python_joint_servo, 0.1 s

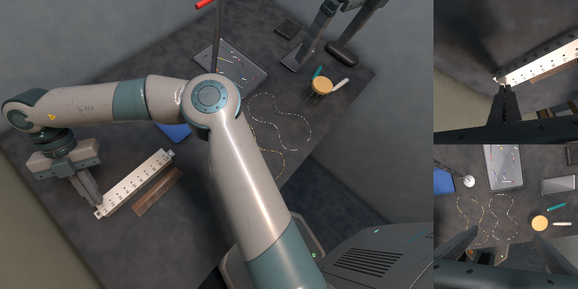R joints 118 33 -89 99 -64 103 -111, 550 -156 304, 0 0 -100, 0 -100 0, 128. L joints 95 -12 102 79 -130 -91 108, 524 493 66, -56 9 -83, -16 -99 0, 3. Torso joints 583. Camera 334 293 644, 30 -26 -92, -48 -87 9
right.servo_j([2.066, 0.584, -1.545, 1.728, -1.110, 1.791, -1.940])
right.gripper.move(0.128)
left.servo_j([1.667, -0.213, 1.773, 1.373, -2.270, -1.585, 1.885])
left.gripper.move(0.003)
torso.move(0.583)

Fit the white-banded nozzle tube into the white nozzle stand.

left.servo_j([1.661, -0.213, 1.775, 1.373, -2.264, -1.581, 1.886])
left.gripper.move(0.000)
